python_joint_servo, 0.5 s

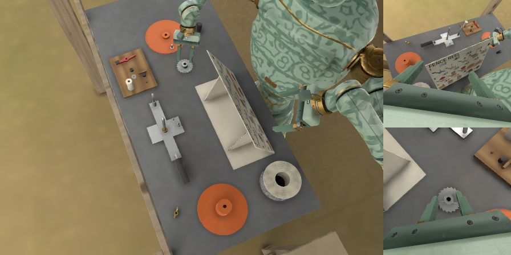R joints -45 43 29 131 -135 70 -49, 277 -368 64, 44 31 -84, 59 -81 1, 43. L joints 82 54 -42 135 -114 101 -10, 362 130 404, 32 -56 -77, -87 -50 0, 110. Torso joints 396. Base. Camera 845 197 1276, -27 -24 -93, -70 71 2
right.servo_j([-0.783, 0.757, 0.502, 2.294, -2.357, 1.220, -0.850])
right.gripper.move(0.043)
left.servo_j([1.433, 0.942, -0.735, 2.362, -1.983, 1.771, -0.177])
left.gripper.move(0.110)
torso.move(0.396)
base.move(0.000, 0.000, 0.000)

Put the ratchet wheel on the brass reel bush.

right.servo_j([-0.748, 0.739, 0.424, 2.232, -2.377, 1.169, -0.869])
